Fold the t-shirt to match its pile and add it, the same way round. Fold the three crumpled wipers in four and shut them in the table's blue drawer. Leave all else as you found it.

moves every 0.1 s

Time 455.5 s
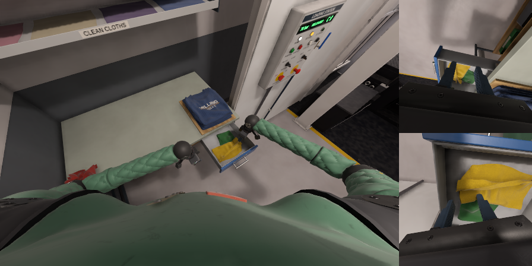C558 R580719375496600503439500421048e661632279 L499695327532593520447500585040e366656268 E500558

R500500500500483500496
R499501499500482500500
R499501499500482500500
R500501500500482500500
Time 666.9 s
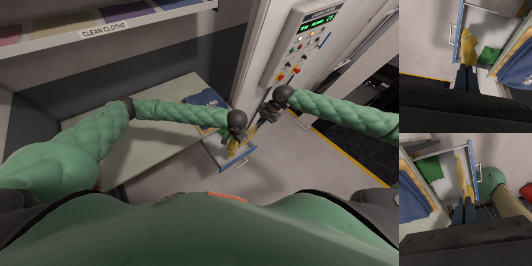C558 R586661362479597487554500416002e685582281 L552661341523596515446500584002e415613351 E500558

hold
hold
hold
hold
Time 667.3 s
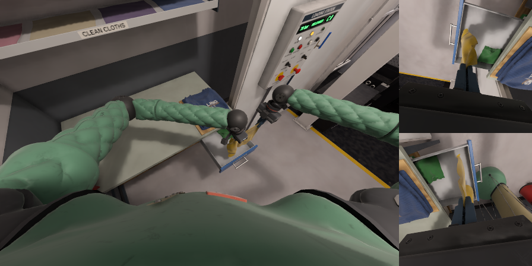C558 R586661362479597487554500416002e685582281 L552661341523596515446500584002e415613351 E500558

hold
hold
hold
hold
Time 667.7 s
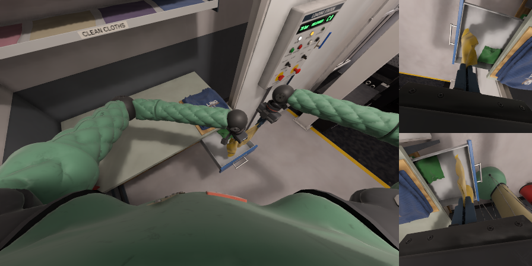C558 R586661362479597487554500416002e685582281 L552661341523596515446500584002e415613351 E500558

hold
hold
hold
hold
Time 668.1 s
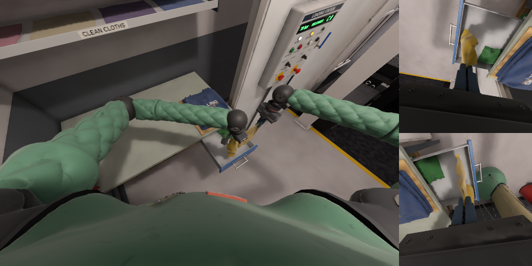C558 R586661362479597487554500416002e685582281 L552661341523596515446500584002e415613351 E500558

hold
hold
hold
hold
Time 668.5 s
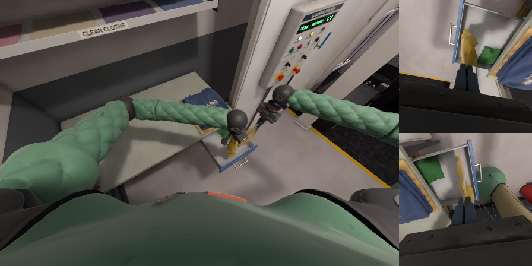C558 R586661362479597487554500416002e685582281 L552661341523596515446500584002e415613351 E500558

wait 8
R501498500
R502498501501500499500
R503498501
R504498502
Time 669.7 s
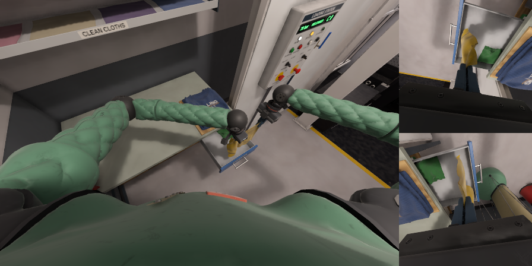C558 R587661363480597487554500416002e685582281 L552661341523596515446500584002e415613351 E500558

R506498503501501499500
R507498503501501498500
R507498503
R506498503
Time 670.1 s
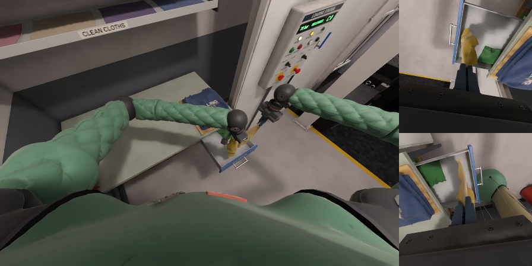C558 R589661364481597488553500415002e685582281 L552661341523596515446500584002e415613351 E500558

R505498503501500499500
R505498502
R504498502501500498500
R503498501
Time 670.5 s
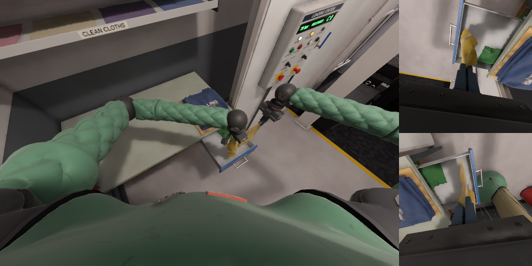C558 R591661365482598489553500415002e685581281 L552661341523596515446500584002e415613351 E500558

hold
hold
hold
hold
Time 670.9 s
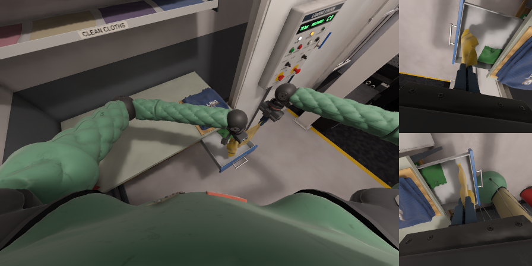C558 R591661365482598489553500415002e685581281 L552661341523596515446500584002e415613351 E500558

hold
hold
hold
hold
hold
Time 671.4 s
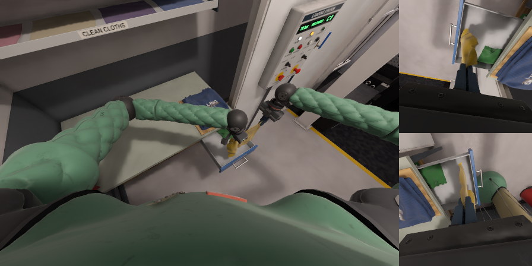C558 R591661365482598489553500415002e685581281 L552661341523596515446500584002e415613351 E500558

hold
R499498499501500499504
R497498498501500498500
R496498497501500498500
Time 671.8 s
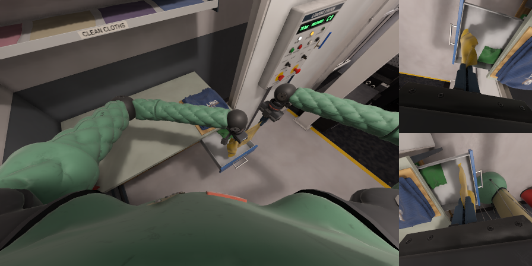C558 R590661365483598490553500415002e685581281 L552661341523596515446500584002e415613351 E500558

R495498497501500498500
hold
R498499498
hold
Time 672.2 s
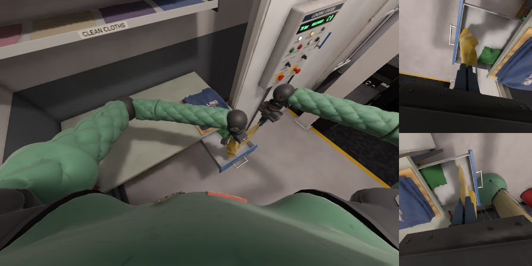C558 R590661365485598490553500415002e685582281 L551661341523596515446500584002e415613351 E500558

hold
hold
hold
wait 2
L498499498500500500509
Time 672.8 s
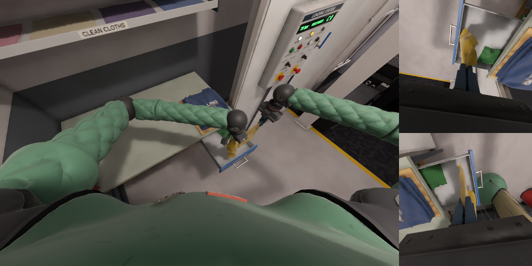C558 R590661364485598490553500415002e685582281 L551661341523596515446500584002e414613351 E500558

L497499497
L496498497
L495498497
L494499496499500501500
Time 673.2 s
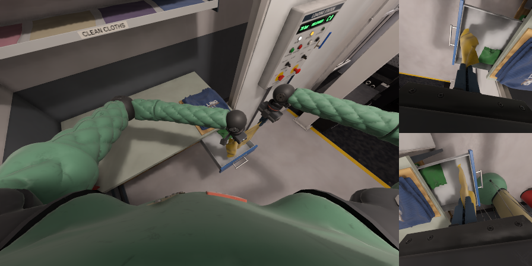C558 R589661364485598490553500415002e685582281 L550661340523596515446500584002e414613351 E500558

L493499495
L493499495499500501500
L492499495499500502500
R500498500501500499500 L491499494
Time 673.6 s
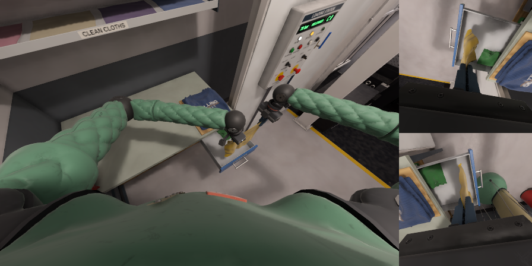C558 R589661364485598490553500415002e685582281 L548661338522597514446500584002e412613351 E500558

L491499494499500502500
L492499495
L493499496
L495499496499500501500
